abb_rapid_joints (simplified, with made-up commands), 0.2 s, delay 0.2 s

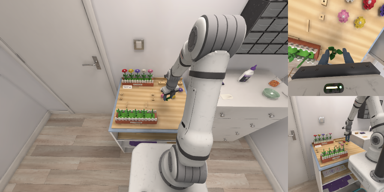R joints 1 27 122 -1 31 -24, 499 -12 159, 0 -1 -100, 39 -92 1, 44. Torso joints 587. Base. Head 2 51. Camera -1 153 793, 63 2 -78, 3 -100 0
MoveAbsJ [1.4,26.7,121.8,-0.7,31.5,-23.9], v10, fine, tool0;
g_MoveTo 43.5;
Set_torso [587.2];
Set_base [0.0,0.0,0.0];
Set_head [1.8,51.0];

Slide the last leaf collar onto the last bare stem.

MoveAbsJ [-10.6,19.0,129.3,-0.4,32.0,-17.1], v300, fine, tool0;
g_MoveTo 41.0;
Set_base [-0.1,0.0,0.0];
Set_head [1.6,50.9];
